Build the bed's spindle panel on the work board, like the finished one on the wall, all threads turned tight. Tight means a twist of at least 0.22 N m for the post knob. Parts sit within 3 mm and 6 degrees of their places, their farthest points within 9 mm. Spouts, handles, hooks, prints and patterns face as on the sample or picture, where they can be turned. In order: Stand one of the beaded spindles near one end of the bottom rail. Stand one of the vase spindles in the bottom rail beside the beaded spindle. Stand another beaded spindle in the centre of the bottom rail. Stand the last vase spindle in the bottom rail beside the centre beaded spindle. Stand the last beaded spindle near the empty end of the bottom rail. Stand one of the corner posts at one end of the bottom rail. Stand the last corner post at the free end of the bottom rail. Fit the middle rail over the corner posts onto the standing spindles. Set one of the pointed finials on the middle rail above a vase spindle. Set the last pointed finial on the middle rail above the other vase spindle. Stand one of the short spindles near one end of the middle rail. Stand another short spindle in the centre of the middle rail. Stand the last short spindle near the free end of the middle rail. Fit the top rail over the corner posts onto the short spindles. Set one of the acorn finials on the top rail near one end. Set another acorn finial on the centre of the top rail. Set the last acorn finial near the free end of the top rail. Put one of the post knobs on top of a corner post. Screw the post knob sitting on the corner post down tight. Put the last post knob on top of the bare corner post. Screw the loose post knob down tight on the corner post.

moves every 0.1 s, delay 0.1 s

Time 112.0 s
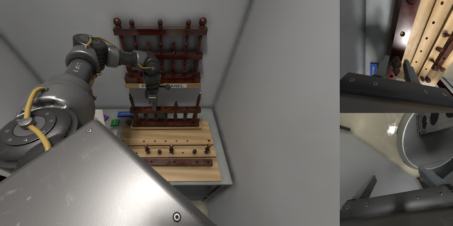C551 R550751175499600502423498564110e557629136 L477658393499600500500500400038e430560368 E539550

L500471500e494482499
L502455498e493474500
L508447494500500500503e497469499
L521454485e507466501
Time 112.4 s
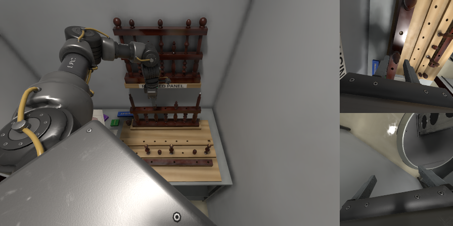C551 R550752175499600502423498564110e557629136 L478643392500600500500500400039e428551367 E539550

L534470476e520472503
L544492470e532486506
L547509468
L548518467
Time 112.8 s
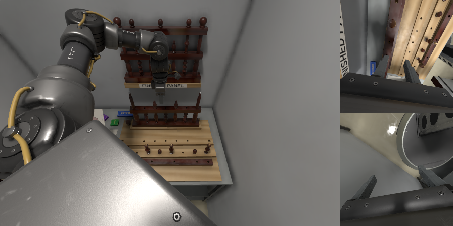C551 R550751175499600502423498564110e557629136 L493637381499600500500500400041e439545369 E539550

L547520467
L546520467
L547520466e547512501
L547520466e550511498
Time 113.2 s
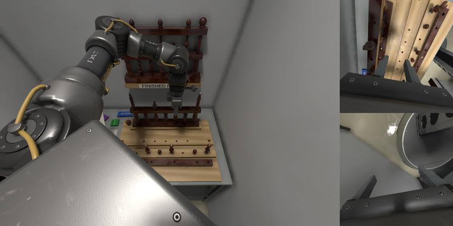C551 R550752175499600502423498564110e557629135 L512645368499600500501500400041e458550370 E539550

L548519466
L547520467
L547520468
L548520467
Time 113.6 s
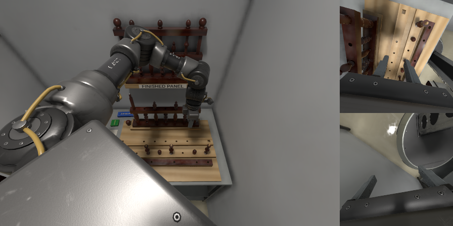C551 R550752175499600502423498564110e557630136 L531654355499600500501500400041e479557366 E539550

L547520467
L544526469e547520478
L540534472e541528476
L530544478
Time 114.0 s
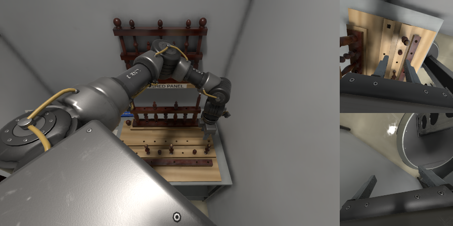C551 R550752175499600502423498564110e556629136 L548664342499600500500500400041e498566358 E539550

L521551485
L510557493
L503557498
L499549500
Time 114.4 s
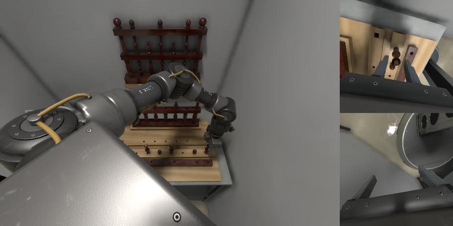C551 R550752175499600502423498564110e557629136 L554685338499600499501499400041e505582348 E539550

L499537501
L500521501
hold
hold
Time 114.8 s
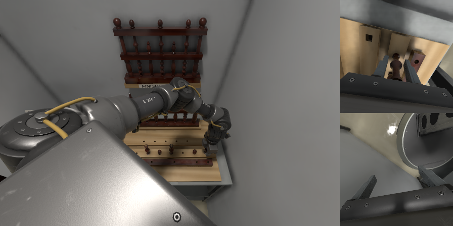C551 R550752175499600502423498564110e557629136 L554696338499600500500500400041e506589344 E539550

L499499501
hold
L500499501500500500460
hold
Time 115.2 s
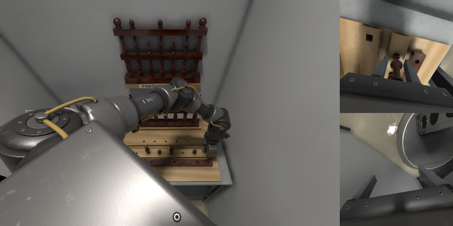C551 R550752175499600502423498564110e557629136 L554696338500600500500500400040e506589345 E539550

hold
L499500500
L499493500
L499480500e498484509
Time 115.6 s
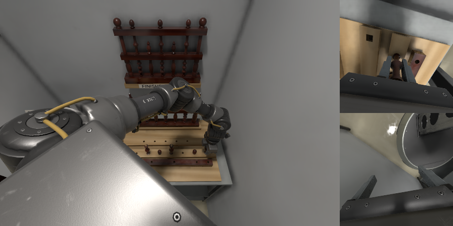C551 R550752175499600502423498564110e557629136 L554695338500600500500500400026e506589345 E539550

L499465502e495474515
L497454504e493467518
L494449509500500500500e486464521
L489449517e481463522
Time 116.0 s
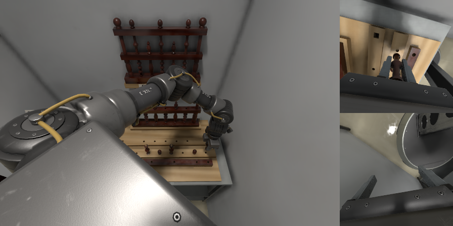C551 R550752175499600502423498564110e556629136 L553678340500600500500500400026e503577352 E539550

L482455525
L477462533
L473469539
L472474542
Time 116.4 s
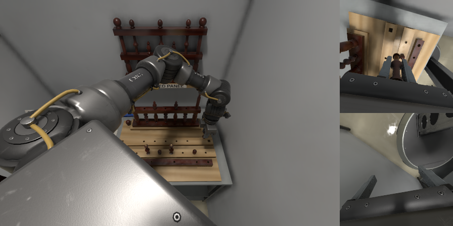C551 R550752175499600502423498564110e557629136 L545662352500600500500500400026e492565361 E539550

L471476543
L471477543e469480513
L471477543e471479511
L471477543e472481509
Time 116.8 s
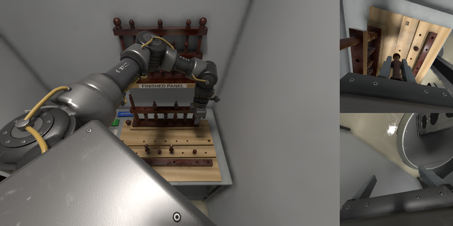C551 R550751175499600502423498564110e557629135 L534652369500600500500500400026e479557366 E539550

L475480545e479484507
L482487549
L490495546
L496503536
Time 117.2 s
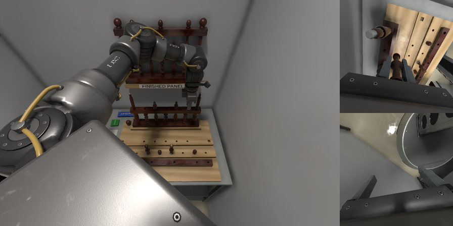C551 R550752175499600502423498564110e557630136 L526647388500600500500500400026e474553368 E539550

L500506521
L500504509
hold
hold
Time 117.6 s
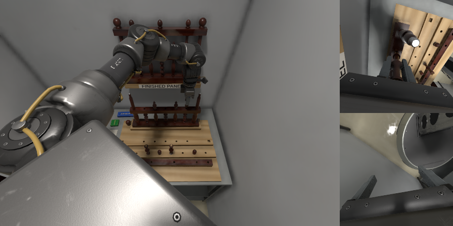C551 R550752175499600502423498564110e556629136 L525649393500600500500500400026e476554367 E539550

hold
L501505500
L501511500
L501514499
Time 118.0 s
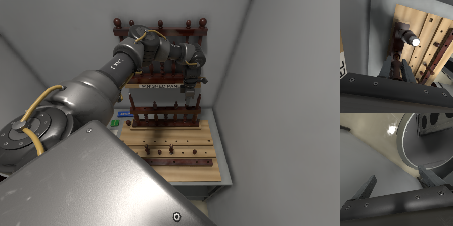C551 R550752175499600502423498564110e557629136 L526651393500600500500500400026e477556367 E539550

L500512499
L499511500
L499510501
L499513501
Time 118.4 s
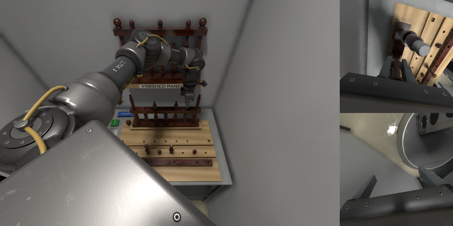C551 R550752175499600502423498564110e557630136 L526654394500600500500500400026e478558367 E539550

L499515501
L499513501
hold
L498510501
hold
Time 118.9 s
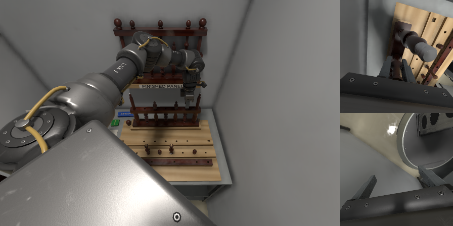C551 R550752176499600502423498564110e557630137 L526656394500600501500501400026e478560367 E539550

hold
L499505500
L499501500499500500514
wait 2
L500499499
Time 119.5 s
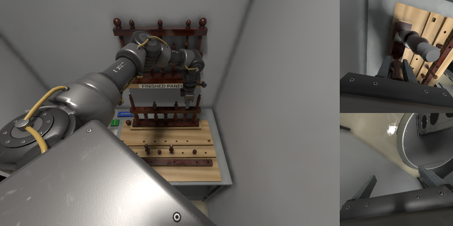C551 R550752175499600502423498564110e557629135 L526656393500600500500500400040e477559366 E539550

hold
hold
L500498500
L500487500
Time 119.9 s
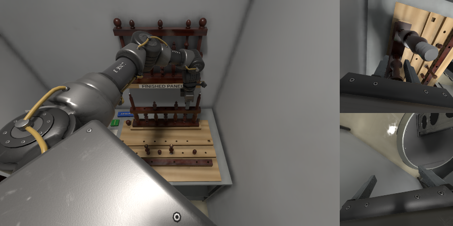C551 R550752175499600502423498564110e557629136 L526656393500600500500500400040e477559367 E539550

L500473500
L500457500e493471502
L500447498e492463501
L500444492e490461500
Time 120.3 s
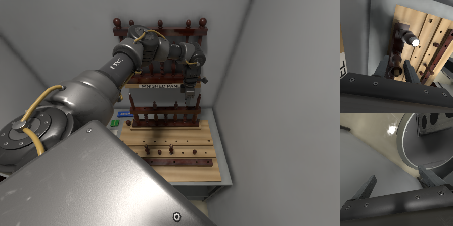C551 R550751175499600502423498564110e557629135 L526643393501600500500500400040e475548367 E539550

L499451483e491461498
L497473467e485475500
L494495454e483491502
L488516451
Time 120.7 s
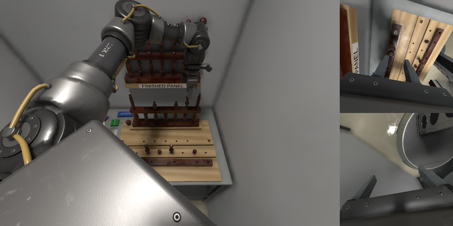C551 R550752175499600502423498564110e557629136 L525628384500600500500500400040e468538368 E539550

L483529454
L479535459
L477536460
L477537460e488521503
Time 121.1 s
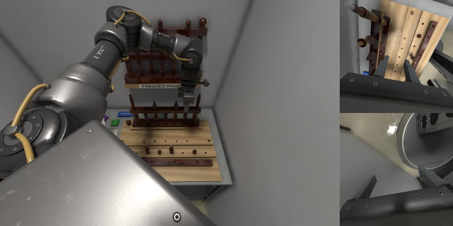C551 R550752175499600502423498564110e557629136 L518638366500600500500500400040e462546369 E539550

L477537459
L478536460e492529501
L478537462e493534500
L480542465
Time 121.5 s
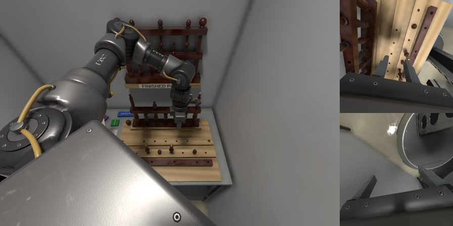C551 R550752175499600502423498564110e557629136 L509653350500600500500500400040e459557370 E539550

L482546470
L487551478
L491554484
L496556492e505539491
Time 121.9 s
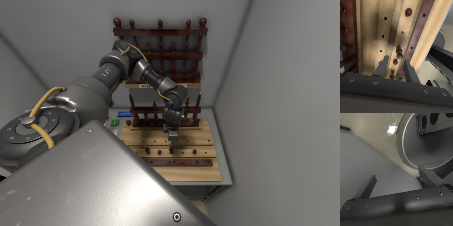C551 R550752175499600502423498564110e557629136 L503672339500600500500500400040e459573368 E539550

L498555497e506536490
L500547500
L499535500
L500518500
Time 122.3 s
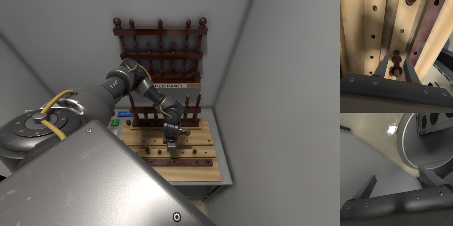C551 R550752175499600502423498564110e557629135 L502692338500600500500500400040e461585364 E539550

L500507500
hold
hold
hold
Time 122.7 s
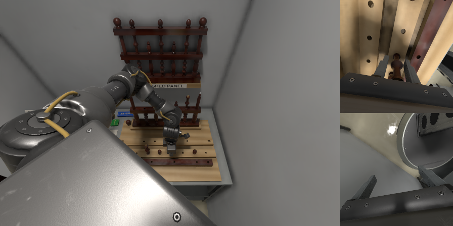C551 R550752175499600502423498564110e557629136 L502695338500600500500500400040e460587364 E539550

L500499500500500500460
hold
hold
L500498500
L500487501
